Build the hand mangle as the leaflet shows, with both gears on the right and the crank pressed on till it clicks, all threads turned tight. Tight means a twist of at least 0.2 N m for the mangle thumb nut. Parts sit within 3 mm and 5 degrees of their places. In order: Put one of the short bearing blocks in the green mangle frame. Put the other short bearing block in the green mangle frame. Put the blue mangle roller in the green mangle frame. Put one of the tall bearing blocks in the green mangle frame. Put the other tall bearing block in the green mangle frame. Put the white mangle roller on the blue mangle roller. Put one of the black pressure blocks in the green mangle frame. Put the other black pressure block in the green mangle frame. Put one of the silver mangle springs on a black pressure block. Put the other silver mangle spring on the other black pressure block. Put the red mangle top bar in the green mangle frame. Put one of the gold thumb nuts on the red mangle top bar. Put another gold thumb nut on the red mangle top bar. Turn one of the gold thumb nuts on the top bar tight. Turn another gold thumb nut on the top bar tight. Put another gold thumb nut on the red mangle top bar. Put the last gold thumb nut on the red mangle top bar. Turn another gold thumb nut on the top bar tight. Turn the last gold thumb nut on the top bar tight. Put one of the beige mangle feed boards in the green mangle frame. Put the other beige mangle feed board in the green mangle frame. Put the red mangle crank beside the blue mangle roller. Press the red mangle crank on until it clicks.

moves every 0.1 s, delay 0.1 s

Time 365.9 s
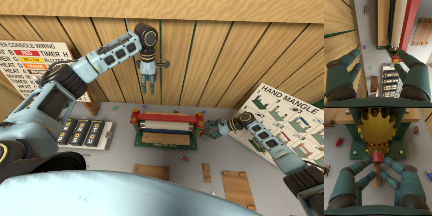C557 R566669321431572504506500600024t518480632i519520632m481511631r481489631e603595250 L486607355499599489494489401080t518548631i519453631m481453631r481548631e427566314

Rm500495500r500505500
Rt500502499i500498499m500497500r500503500
Rt500506498i500492497m500495497r500505497
Rt500509497i500487496m500490495r500510495
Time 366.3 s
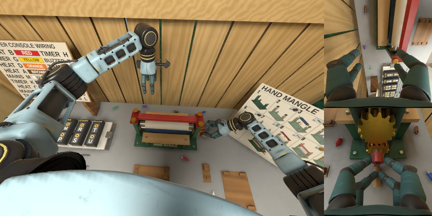C557 R566669320431572504506500600023t518480631i519520631m481507631r481493631e603595250 L486607355499599489494489401080t518548631i519453631m481453631r481548631e427566314

Rt500511496i500483494m500487493r500513493
hold
hold
hold
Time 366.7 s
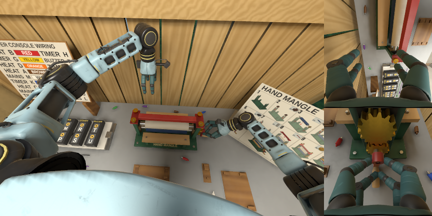C557 R566669320431572504506500600020t518482631i519518631m481506630r481494630e603595250 L486607355499599489494489401080t518548631i519453631m481453631r481548631e427566314

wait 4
R501500499
hold
hold
R501500499504500499500
R501500499507500499500
R500500499510500499500
R500500499510500500500
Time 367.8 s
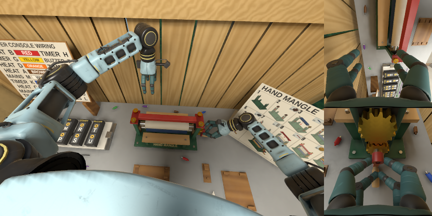C557 R567669321431572508506495600020t518482631i519518631m481506630r481494630e604596247 L486607355499599489494489401080t518548631i519453631m481453631r481548631e427566314

R500500499508500500500
hold
hold
hold
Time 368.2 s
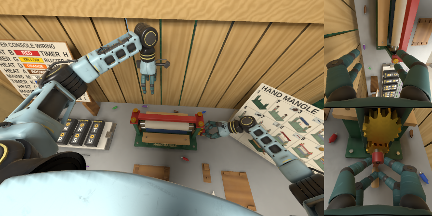C557 R566669321431571514506487599020t518482631i519518631m481506630r481494630e605596245 L485607355499599489494489401080t518548631i519453631m481453631r481548631e427566314

Rt500507498i500488496m500491496r500509496
Rt500502500i500496499m500497499r500503499
Rt500499500i500501500m500501500r500499500
Rt500497500i500503500m500503500r500497500
Rt500495500i500505500m500505500r500495500
Rt500486499i500514499m500520500r500479500
R500501499t500489500i500509500m500520501
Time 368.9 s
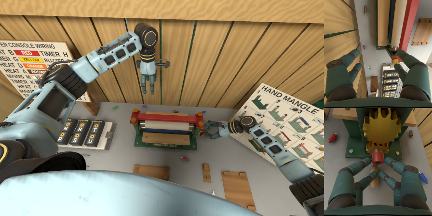C557 R567669321431571514506487599033t518475631i519524631m481513631r481488631e605596245 L486607355499599489494489401080t518548631i519453631m481453631r481548631e427566314

Rt500496500i500505500m500516500
Rr500492500
hold
R501499499
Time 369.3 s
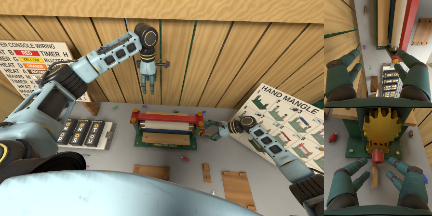C557 R567669321431571514506487599042t518471631i519529631m481528631r481472631e605596245 L485607355499599489494489401080t518548631i519453631m481453631r481548631e427566314

R507493497m500501500
R515485496t500494500i500506500m500507500r500493500e513489495
R525478493t500482500i500517500m500518500r500482500
R533474492499500500500t500482500i500518500m500519500r500481500
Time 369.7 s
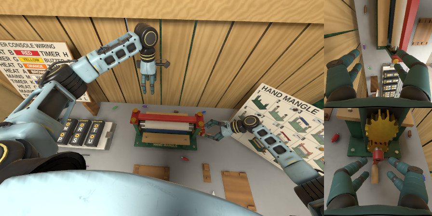C557 R571665320431571514506487599053t518465631i519534631m481534631r481466631e608593243 L486607355499599489494489401080t518548631i519453631m481453631r481548631e427566314

R543474490497500500500m500514500r500486500
R550474489495500501500
R555474488495500501500
R556474488495500501500
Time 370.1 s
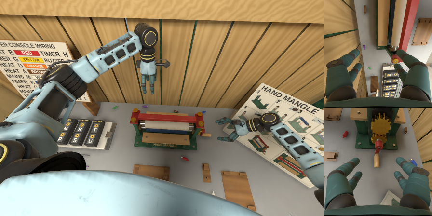C557 R587656317431572511507491599079t518452631i519547631m481547631r481453631e614587241 L485607355499599489494489401080t518548631i519453631m481453631r481548631e427566314

R556474488495500500500
R555474488494500500500
R551476488495500500500
R543479490495499500500
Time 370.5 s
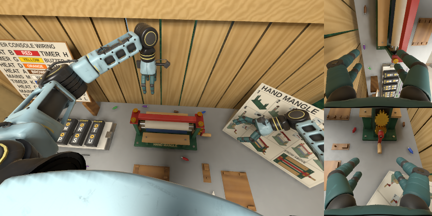C557 R607646313431572507507497600079t518452631i519548631m481548631r481452631e617582242 L485607355499599489494489401080t518548631i519453631m481453631r481548631e427566314

R528487493
hold
hold
R499501499500500500500 L499500499
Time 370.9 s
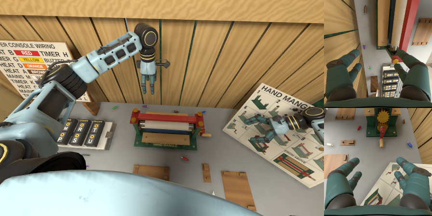C557 R614643311431572504506500600079t518452631i519548631m481548631r481452631e617580245 L485607355499599489494489401080t518548631i519453631m481453631r481548631e427566314

hold
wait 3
R486509502t500506500i500495500m500494500r500505500
R472519506t500512500i500489500m500488500r500511500
R460528509t500512500i500489500m500488500r500512500
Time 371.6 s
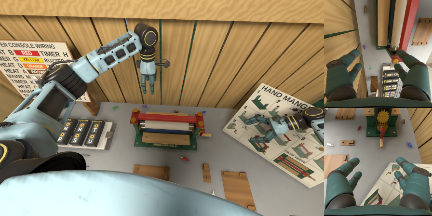C557 R612645312431572505506500600075t518455631i519546631m481546631r481454631e616581245 L485607355499599489494489401080t518548631i519453631m481453631r481548631e427566314

R455531510t500512500i500489500m500488500r500511500e490514504
R453532511t500505500i500489500m500490500r500511500
R452533511500500500500t500505500i500495500m500495500r500505500
R453533511t500504500i500495500m500496500r500505500
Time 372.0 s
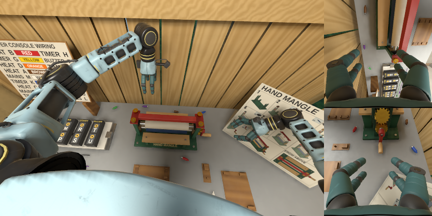C557 R597655315431572504506500600049t518467631i519533631m481532631r481467631e612587247 L485607355499599489494489401080t518548631i519453631m481453631r481548631e427566314

R453533511i500496499m500496499r500504499
R456531510t500507499i500490498m500490498r500510498
R461529508t500502499i500496499m500496499r500504499
R469525505t500499500i500501500m500501500r500499500
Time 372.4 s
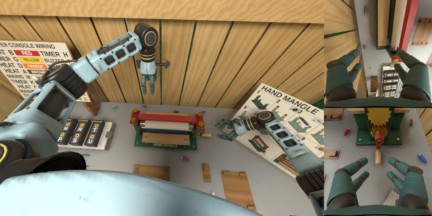C557 R581666319430572504506500600037t518473631i519527630m481526630r481474630e605593251 L485607355499599489494489401080t518548631i519453631m481453631r481548631e427566314

R476521503m500504501
R481519501i500503501r500497501
R484517501
R489511501
